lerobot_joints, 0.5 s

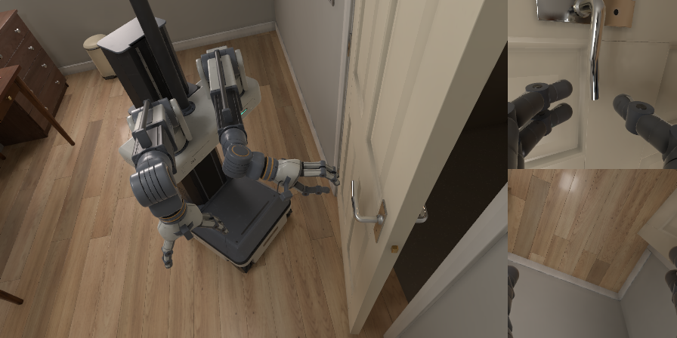R joints 30 116 158 0 -115 -102, 504 -428 1066, 1 0 -100, 31 95 0, 126, tips 0 -75 146, 12 74 147, -12 74 147. L joints -42 99 176 -63 -80 76, 676 -107 1051, 77 48 -41, -34 -24 -91, 35, tips 0 27 145, 12 -25 146, -12 -25 146. Torso joints 548. Camera 894 -534 1730, -48 42 -77, 78 60 -15
{"right_j1.pos": 29.6, "right_j2.pos": 116.0, "right_j3.pos": 157.6, "right_j4.pos": 0.0, "right_j5.pos": -115.5, "right_j6.pos": -101.7, "right_grip.pos": 100, "right_thumb_x.pos": 0.0, "right_thumb_y.pos": -74.9, "right_thumb_z.pos": 145.6, "right_index_x.pos": 11.5, "right_index_y.pos": 73.6, "right_index_z.pos": 146.7, "right_middle_x.pos": -11.5, "right_middle_y.pos": 73.6, "right_middle_z.pos": 146.7, "left_j1.pos": -42.1, "left_j2.pos": 99.2, "left_j3.pos": 176.2, "left_j4.pos": -62.9, "left_j5.pos": -79.7, "left_j6.pos": 76.0, "left_grip.pos": 28, "left_thumb_x.pos": 0.0, "left_thumb_y.pos": 26.8, "left_thumb_z.pos": 145.2, "left_index_x.pos": 11.5, "left_index_y.pos": -25.2, "left_index_z.pos": 146.2, "left_middle_x.pos": -11.5, "left_middle_y.pos": -25.2, "left_middle_z.pos": 146.2, "t1.pos": 548.1}

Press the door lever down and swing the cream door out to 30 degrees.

{"right_j1.pos": 29.6, "right_j2.pos": 116.0, "right_j3.pos": 157.5, "right_j4.pos": 0.0, "right_j5.pos": -115.5, "right_j6.pos": -101.7, "right_grip.pos": 100, "right_thumb_x.pos": 0.0, "right_thumb_y.pos": -74.9, "right_thumb_z.pos": 145.6, "right_index_x.pos": 11.5, "right_index_y.pos": 73.6, "right_index_z.pos": 146.8, "right_middle_x.pos": -11.5, "right_middle_y.pos": 73.6, "right_middle_z.pos": 146.8, "left_j1.pos": -35.1, "left_j2.pos": 95.0, "left_j3.pos": 196.9, "left_j4.pos": -62.2, "left_j5.pos": -71.6, "left_j6.pos": 76.5, "left_grip.pos": 27, "left_thumb_x.pos": 0.0, "left_thumb_y.pos": 25.5, "left_thumb_z.pos": 145.2, "left_index_x.pos": 11.5, "left_index_y.pos": -23.9, "left_index_z.pos": 146.3, "left_middle_x.pos": -11.5, "left_middle_y.pos": -23.9, "left_middle_z.pos": 146.3, "t1.pos": 548.1}
